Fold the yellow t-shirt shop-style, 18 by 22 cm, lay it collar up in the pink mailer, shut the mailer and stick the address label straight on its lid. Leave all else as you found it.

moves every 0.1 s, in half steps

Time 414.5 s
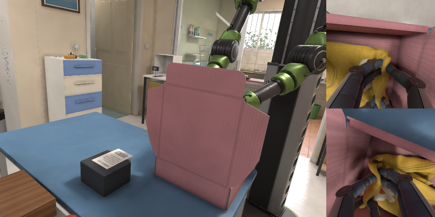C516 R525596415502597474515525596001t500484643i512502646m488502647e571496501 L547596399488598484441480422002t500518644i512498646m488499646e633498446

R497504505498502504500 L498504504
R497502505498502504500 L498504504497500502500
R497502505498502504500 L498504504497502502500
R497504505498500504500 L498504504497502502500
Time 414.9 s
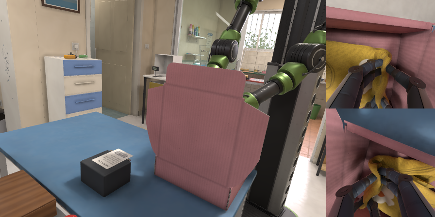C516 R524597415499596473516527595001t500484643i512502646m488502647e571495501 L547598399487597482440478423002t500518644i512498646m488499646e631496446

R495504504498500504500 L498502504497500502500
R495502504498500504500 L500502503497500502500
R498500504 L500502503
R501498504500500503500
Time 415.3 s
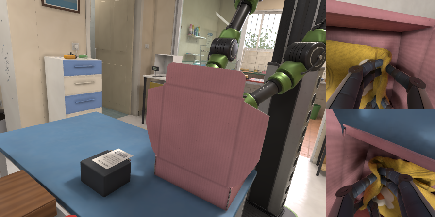C516 R523598415498596472515528595001t500484643i512502646m488502647e569494499 L546599399486597481441476423002t500518644i512498646m488499646e629495446

hold
hold
hold
R502498503
Rt500522490i500484490m500481488 Lt500476489i500516490m500517489
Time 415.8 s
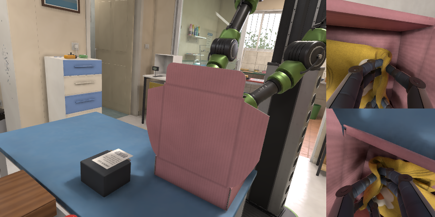C516 R523598415497596472515528595001t500484643i512502646m488502647e570494500 L546599399486597480441476423002t500518644i512498646m488499646e628494446

Rt500509498i500501497m500499496 Lt500490496i500499497m500499497
R502496503t500495502i500517500m500517499 Lt500504501i500482501m500482500
Rt500490503i500521501m500521500 Lt500508502i500479501m500478501
Rt500488503i500521501m500522500 Lt500510503i500479501m500479501
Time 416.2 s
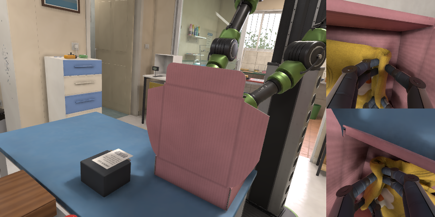C516 R523598415497596472515528595010t500483644i512510645m488510646e570494500 L546599399486597480441476423011t500518643i512489645m488490645e628494446

Ri500511501 Li500489501m500488501
Rt500498500i500506500m500510500 Lt500502500i500497500m500495500
Ri500501500 Lm500500501
Rt500503499i500499500m500502500 Li500501500m500501500
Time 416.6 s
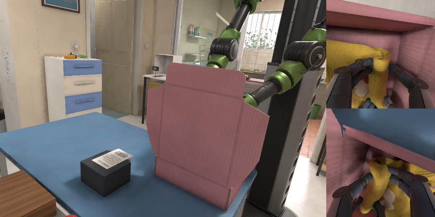C516 R523598416497596472515528595035t500474645i512526646m488527646e570494500 L546599399486597480441476423033t500525645i512475646m488475646e628494446

Rt500508498i500494499m500494499 L504496502t500498500
R504496505t500515495i500488497m500488498 Lt500494499i500504500m500504499
Rt500517494i500486496m500486497 L505498503t500490497i500507498m500506498
Rt500510497i500491498m500491499 Lt500492498i500506499
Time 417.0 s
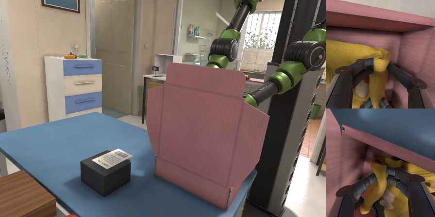C516 R523598416497596472515528595018t500484643i512518645m488520645e570495500 L546599400486597480441476423028t500522645i512477646m488477646e629495446

Rt500502500i500497500m500496500 Lt500497499m500503499
R504496502t500498502i500500501m500500501 L504496502t500501501i500500501m500500501
Rt500497502i500501501m500501501
Rt500497502i500502501m500502501 Lt500502501
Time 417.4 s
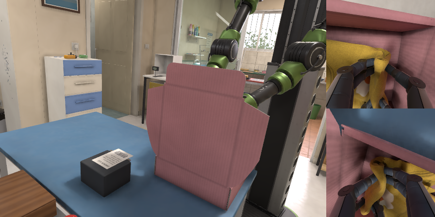C516 R523599416497596472515528595010t500488642i512514645m488516645e570495500 L546599400486597480441476423020t500518644i512481646m488480646e629495446

R502494503t500497502i500502501 L504496502t500501501
R502492503m500502501 L504494502t500501501
R502486503t500498501i500502501 L504488502
R504482502498500501500 L504482502498500501500
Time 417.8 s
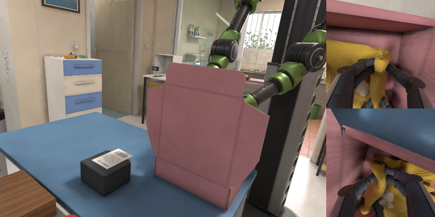C516 R523598416497596472515528595015t500485644i512516645m488517646e571496502 L546598400486597480441476423022t500519645i512481646m488480646e630496446

R504476502 L504478502
R504470502 L503474500497500502500
R501466502498500501500 L503470500
R501462502497500502500m500501500 L503466500497500502500
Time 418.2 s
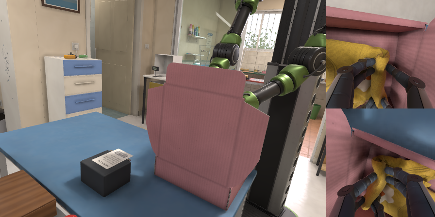C516 R523593416496596471514529595016t500484645i512517646m488518646e575500506 L546594400485597479441474424022t500519645i512481646m488480646e635499448

R502462503t500496501i500502501 L503464500
R502460503t500491501i500507501m500506501 L503462500t500506500i500496500m500496500
R501460502 L501462502498500501500
R502462503501498502500i500505500 L501462502
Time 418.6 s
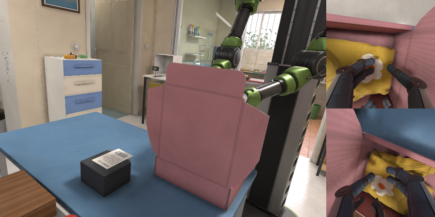C516 R523587416496595470514530594027t500477646i512522647m488522647e578503511 L546588400484596478441473424028t500523645i512478646m488478646e640502450

R504462505504496502500m500502500 L504462502
R506464508506496501500 L505462503
R507464512506496501500 L508464507
R508464517506496501500 L510464510502500499500
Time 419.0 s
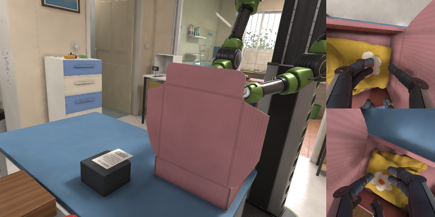C516 R524582417496596473512528595031t500475646i512524647m488523647e581504513 L547583400484596478441473424032t500525645i512477646m488476646e644504451

R508464519506496501500 L510464510
R509466524504496499500 L513464510
R510466525504496499500 L513466513502500499500
R512468529506496501500 L514466515
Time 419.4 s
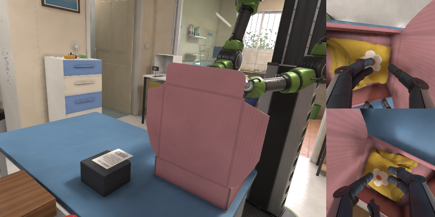C516 R525575421496597475510525596032t500475646i512524647m488523647e583506517 L549576402485596479441474424032t500525645i512477646m488476646e648506453

R512468529506496501500 L518466516
R511470530506496501500 L517466515502500499500
R511472530 L518470516
R512474529504498499500 L514474515
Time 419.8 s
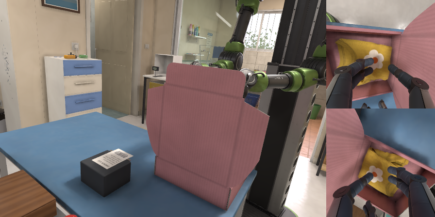C516 R527570426496598478507522597032t500475646i512524647m488523647e586508521 L551570405485597480441475423032t500525645i512477646m488476646e652508454

R511480527504498499500 L514478515
R509482521 L513482510
R506486518503498500500 L512484509
R507490512 L507488505
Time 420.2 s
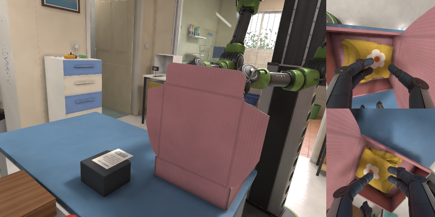C516 R528567430497598480506520598032t500475646i512524647m488523647e588509524 L553567407485597480441475423032t500525645i512477646m488476646e654509456

hold
R502498503
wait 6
R500500500
hold
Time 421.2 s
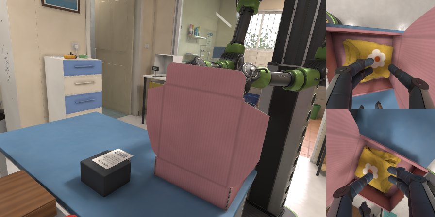C516 R528566431497598481506519598032t500475646i512524647m488523647e588509524 L553566407486597480441475423032t500525645i512477646m488476646e655509456

hold
R503498500
hold
R504500502t500506500i500494500m500494500
R508502504503500500500t500512500i500488500m500488500
R515506506506500501500t500512500i500488500m500488500
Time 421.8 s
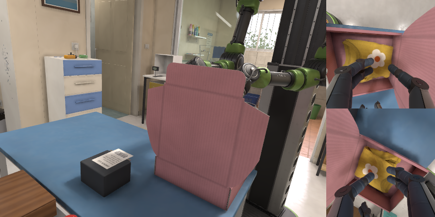C516 R529567431497598481506519598022t500480646i512519647m488519647e588509524 L553566407486597480441475423032t500525645i512477646m488476646e655509456

R522510508508502501500t500506498i500495499m500495499
R526514510510504500500t500502500i500498500m500498500
R530520512513504500500t500506498i500495498m500495498
R533524512514504499500t500516493i500487495m500487495
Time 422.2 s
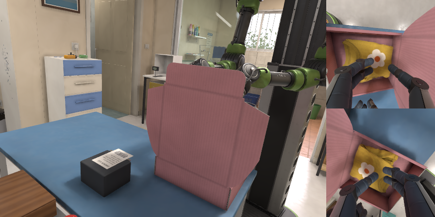C516 R532569433497599487508513599008t500487645i512512646m488512646e590510525 L553566407486597480441475423032t500525645i512477646m488476646e655509456

R537528514516504500500t500500501i500500501m500499500
R537528514517506499500t500501500i500499500m500498500
R535530513517506499500t500493504i500504503m500505503
R533532512517506499500i500502501
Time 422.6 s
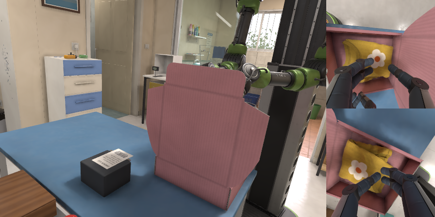C516 R538574435497600497511503599000t500492644i512509646m488508646e592510525 L553566407486597480441475423032t500525645i512477646m488476646e655509456

R531534511518504501500
R529536511518504501500m500501500
R526536510516504500500
R525538509514504502500
